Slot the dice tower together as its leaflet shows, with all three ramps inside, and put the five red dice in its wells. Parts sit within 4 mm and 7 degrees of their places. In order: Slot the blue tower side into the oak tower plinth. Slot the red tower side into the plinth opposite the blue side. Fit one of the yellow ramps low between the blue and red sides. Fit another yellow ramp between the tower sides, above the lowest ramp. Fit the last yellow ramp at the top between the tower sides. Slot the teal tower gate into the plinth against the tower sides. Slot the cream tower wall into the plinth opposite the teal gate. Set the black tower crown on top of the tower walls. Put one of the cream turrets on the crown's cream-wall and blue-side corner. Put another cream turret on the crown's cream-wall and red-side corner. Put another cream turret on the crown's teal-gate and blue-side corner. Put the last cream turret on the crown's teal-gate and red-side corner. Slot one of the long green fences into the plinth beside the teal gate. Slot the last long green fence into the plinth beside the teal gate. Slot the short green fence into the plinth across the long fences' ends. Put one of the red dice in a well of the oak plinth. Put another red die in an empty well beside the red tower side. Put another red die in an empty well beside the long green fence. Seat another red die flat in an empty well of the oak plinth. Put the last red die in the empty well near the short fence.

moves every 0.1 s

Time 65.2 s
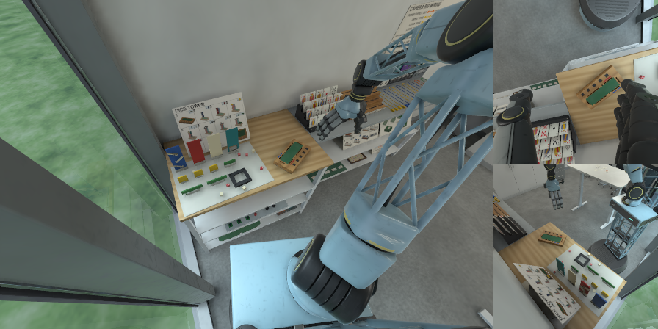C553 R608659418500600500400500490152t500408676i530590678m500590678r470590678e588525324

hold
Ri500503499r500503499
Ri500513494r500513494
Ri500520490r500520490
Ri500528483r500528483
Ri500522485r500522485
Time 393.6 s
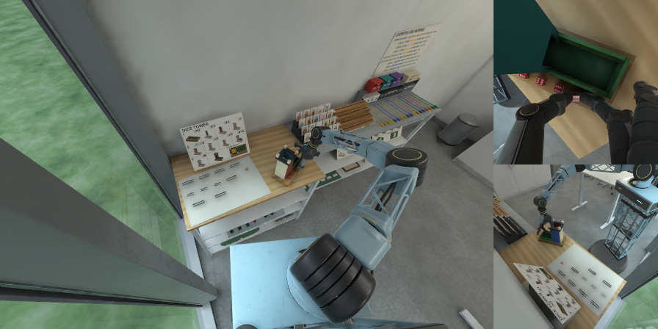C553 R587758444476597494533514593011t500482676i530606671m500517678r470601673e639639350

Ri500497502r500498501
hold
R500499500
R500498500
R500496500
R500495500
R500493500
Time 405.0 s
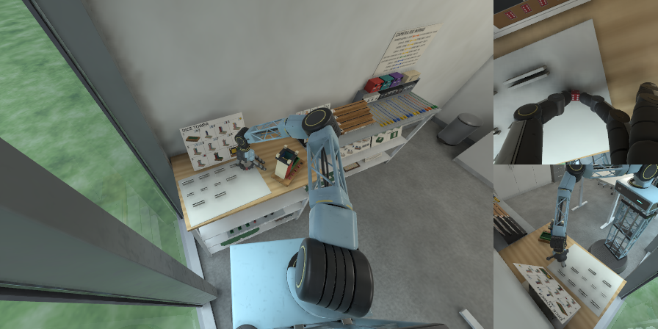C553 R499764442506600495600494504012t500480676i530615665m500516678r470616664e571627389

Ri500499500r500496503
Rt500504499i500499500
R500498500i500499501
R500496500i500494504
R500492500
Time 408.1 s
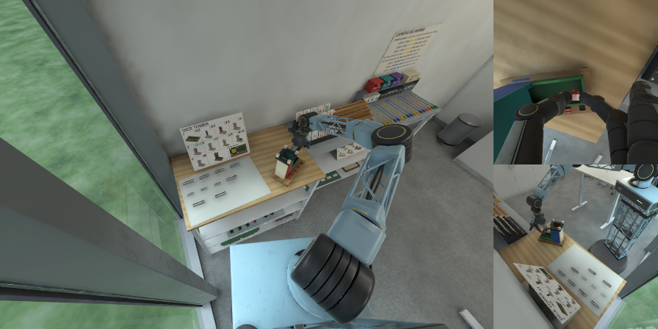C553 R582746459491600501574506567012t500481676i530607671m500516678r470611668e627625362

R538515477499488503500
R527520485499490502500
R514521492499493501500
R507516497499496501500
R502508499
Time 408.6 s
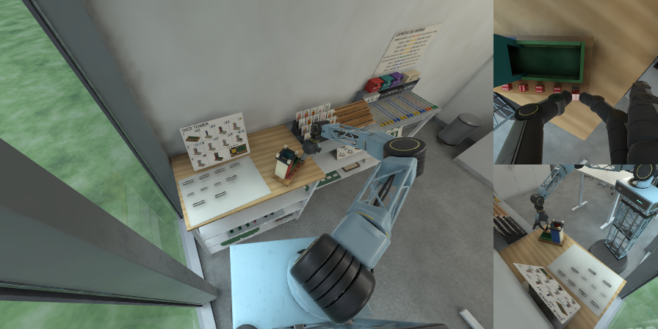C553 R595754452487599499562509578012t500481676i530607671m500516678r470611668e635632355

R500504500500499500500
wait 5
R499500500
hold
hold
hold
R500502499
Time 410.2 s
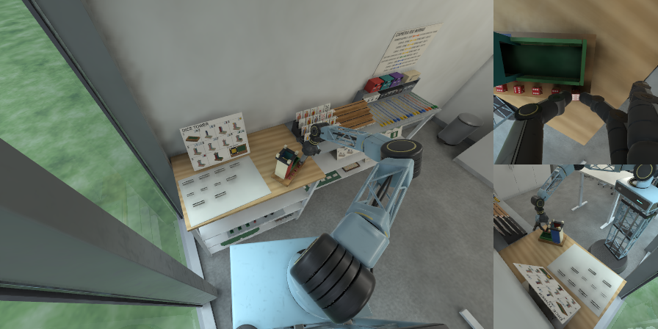C553 R594757452487599498561509578012t500481676i530607671m500516678r470611668e635634355

R501501500
R502500500
hold
hold
R500501500
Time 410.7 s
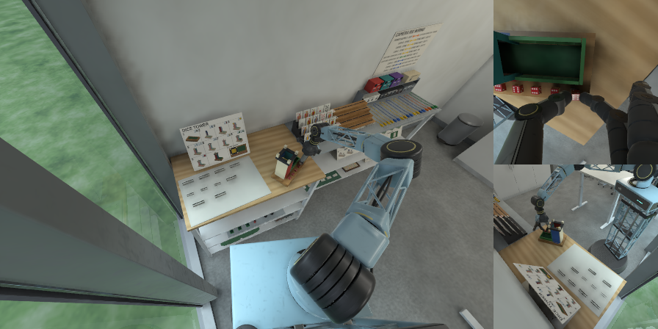C553 R595758452487599498561509578012t500481676i530607671m500516678r470611668e635634355

R500502500
hold
hold
hold
hold
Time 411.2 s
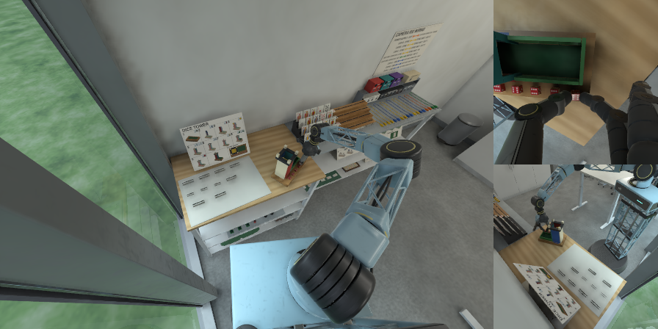C553 R595758452487599498561509578012t500481676i530607671m500516678r470611668e635635356

R500501500
hold
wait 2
Rt500502499i500504498m500497499r500501499
Rt500501500i500501500m500499500r500501500
Rt500499500m500501500r500501500
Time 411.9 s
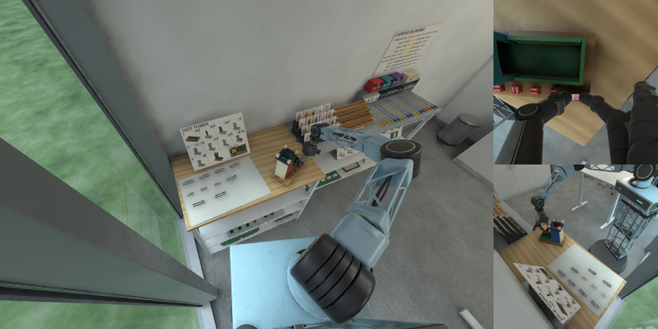C553 R595758452487599498561509578013t500480676i530609670m500516678r470610669e635635356

Rt500499500
Rt500499500i500499501m500502500
Rt500499500m500502500
Rt500497499m500504500
Rm500505500
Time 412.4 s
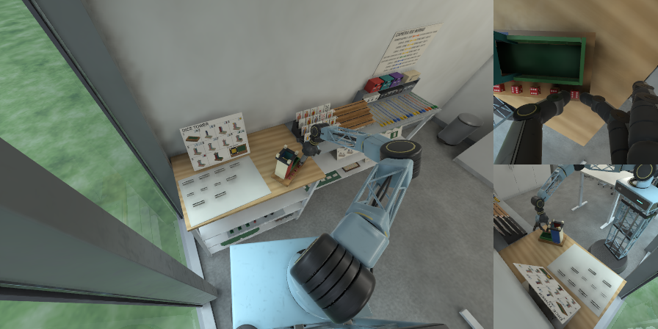C553 R595758452487599498561509578017t500478676i530607671m500518677r470610669e635635356

Rt500498500m500505501
Rm500504501
R500497500
R500490500m500503501
R500485500i500503498m500501501r500503497
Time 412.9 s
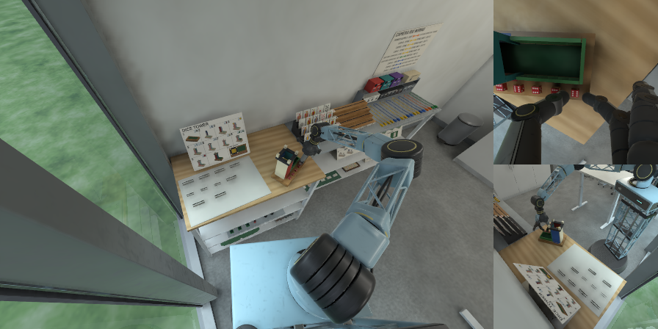C553 R595756452487599498561509578023t500476676i530607671m500522678r470610669e635634355

R500484500i500510493m500499500r500508494
R500489500r500506495
R500495500i500508494r500513489
Ri500507494r500510492
Ri500507494r500508493
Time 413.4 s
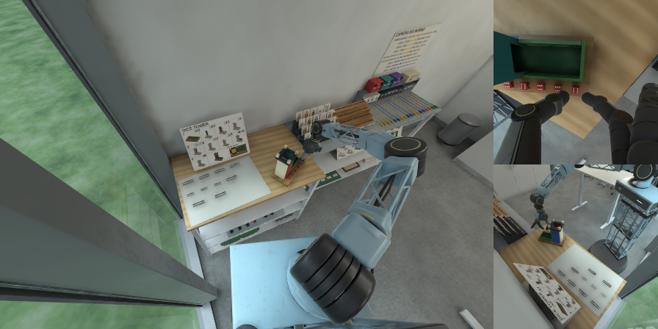C553 R595752452487599499561509578022t500476676i530618663m500521678r470622659e636631355

hold
R500498500t500498500m500502500
R502493498t500495500i500505496m500505500r500501499
R505486496t500492500i500504496m500509500
R511478491t500489500i500503497m500511500
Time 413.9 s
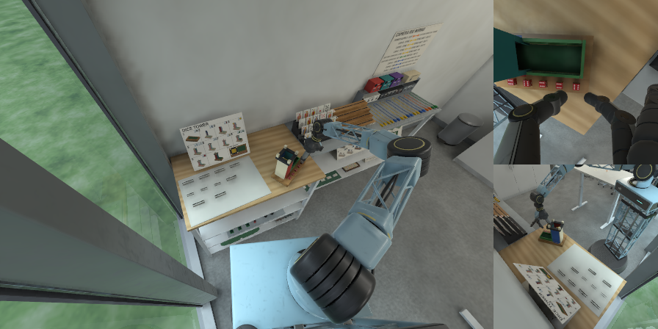C553 R596749451487599499561509578033t500471676i530624658m500527678r470624657e637629354

R517471487t500488500m500511500
R522465483t500488500m500511500
R525461481m500508500
R526460481
R525462481
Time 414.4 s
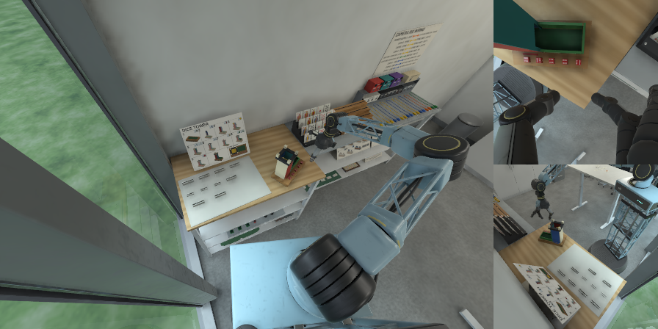C553 R608731442488599499561508578058t500458676i530625657m500540678r470624657e646616343

R521468484
R517474487
R512482491
R508488494
R503494496
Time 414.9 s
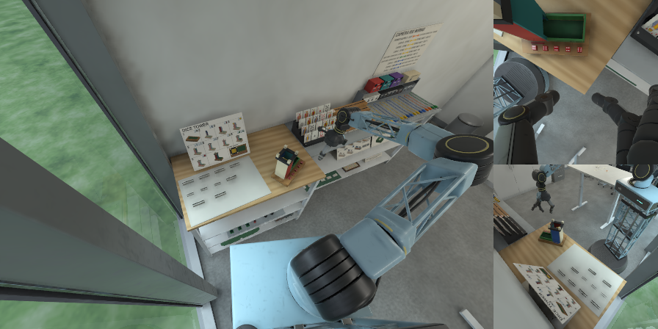C553 R615720437487599499561509578059t500458676i530625657m500540678r470624657e650608334

R501497499
hold
hold
hold
hold
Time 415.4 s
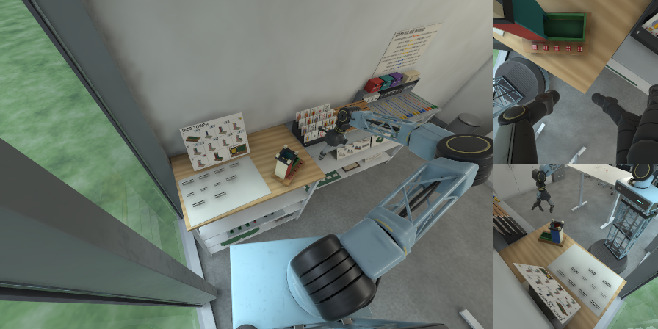C553 R615720437487599498561509578059t500458676i530625657m500540678r470624657e650607334

hold
hold
hold
hold
hold
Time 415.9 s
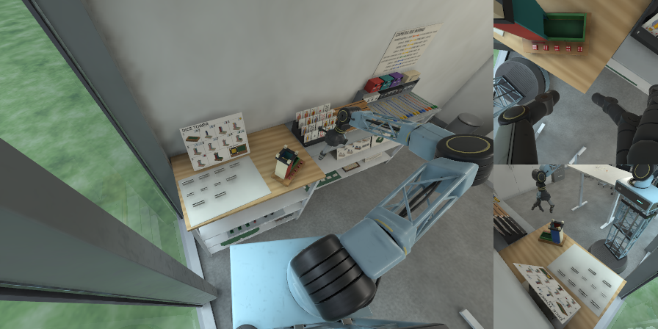C553 R615720437487599498561509578059t500458676i530625657m500540678r470624657e650607334

done
